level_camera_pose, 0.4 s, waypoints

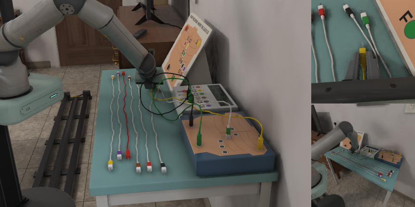R -29 550 1474, 10 68 73, 99 0 -13, 11. Base. Camera 567, -1 39 92, 100 3 0
R493638618510568573599500487011 B500500500

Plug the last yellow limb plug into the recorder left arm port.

R493630618509570570599498489000
